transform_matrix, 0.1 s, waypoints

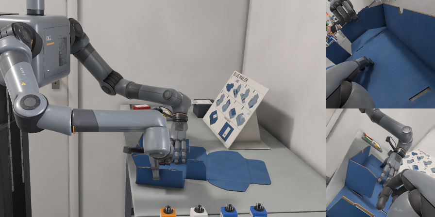R 563 -191 59, 1 31 -95, 0 95 31, 22, tips 17 10 113, 25 54 109, 6 44 75, -13 40 67. L 570 97 -5, 1 3 -100, -13 99 3, 96, tips 20 38 106, 33 -137 101, 6 -148 102, -21 -140 102. Base. Camera 763 -1370 600, -16 95 -27, 98 18 5
right matrix: -1.000 -0.004 0.010 0.563 -0.001 0.952 0.306 -0.191 -0.010 0.306 -0.952 0.059; gripper: 0.022; thumb: 0.017 0.010 0.113; index: 0.025 0.054 0.109; middle: 0.006 0.044 0.075; ring: -0.013 0.040 0.067
left matrix: -0.991 -0.132 0.006 0.570 -0.132 0.991 0.028 0.097 -0.009 0.027 -1.000 -0.005; gripper: 0.096; thumb: 0.020 0.038 0.106; index: 0.033 -0.137 0.101; middle: 0.006 -0.148 0.102; ring: -0.021 -0.140 0.102
base: 0.000 0.000 0.000

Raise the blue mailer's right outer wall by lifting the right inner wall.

right matrix: -1.000 0.000 0.005 0.566 0.001 0.952 0.305 -0.192 -0.005 0.305 -0.952 0.056; gripper: 0.003; thumb: 0.018 0.027 0.111; index: 0.024 0.044 0.102; middle: 0.006 0.044 0.072; ring: -0.013 0.040 0.064
left matrix: -0.994 -0.110 -0.023 0.566 -0.111 0.992 0.059 0.098 0.016 0.061 -0.998 -0.025; thumb: 0.017 0.035 0.108; index: 0.032 -0.132 0.106; middle: 0.006 -0.139 0.110; ring: -0.021 -0.137 0.104
